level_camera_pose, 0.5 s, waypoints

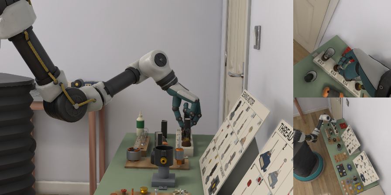R 127 291 1352, 0 100 0, 100 0 9, 8, tips 14 36 124, 24 59 125, 6 58 125, -10 42 56, -22 42 51. Base. Camera 357, 0 15 99, 100 -1 0
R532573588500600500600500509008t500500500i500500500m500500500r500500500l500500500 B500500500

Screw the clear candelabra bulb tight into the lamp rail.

R532573588500600500598500481000t503514495i498492497m500493497r500500501
